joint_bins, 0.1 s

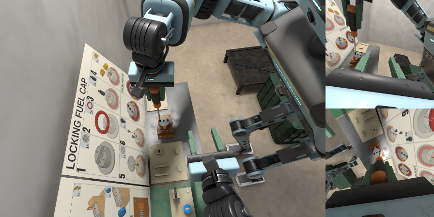R joints 146 5 -91 62 -71 101 -22, 575 -10 203, 0 0 -100, 99 -17 0, 29. L joints 82 54 -36 118 -54 57 -45, 459 117 171, -1 -97 -25, -100 1 1, 54. Torso joints 289. Base. Camera 558 311 649, 0 -53 -85, -99 11 -7

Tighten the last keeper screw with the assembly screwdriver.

131 129 122 129 134 124 169 0 128 128 128 128 128 128 128 125 128 128 128 128
